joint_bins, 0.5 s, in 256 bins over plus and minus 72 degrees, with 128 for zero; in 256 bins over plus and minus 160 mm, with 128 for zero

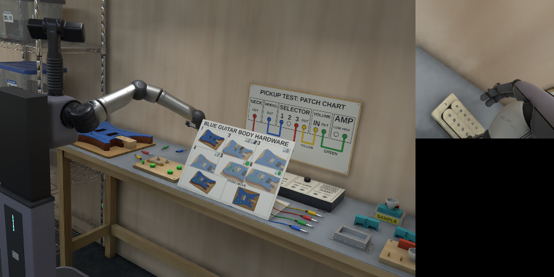R joints 114 4 -52 71 85 -39 -58, 592 -445 61, 0 0 -100, 93 -36 0, 60, tips 13 3 105, 20 75 106, 5 76 105, -9 34 56. Torso joints 774. Base. Camera -936 -1417 655, 80 52 -28, 56 -82 8

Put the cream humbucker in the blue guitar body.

124 131 133 127 132 133 123 191 128 128 128 128 128 128 128 128 128 128 128 128 128 128 128 128
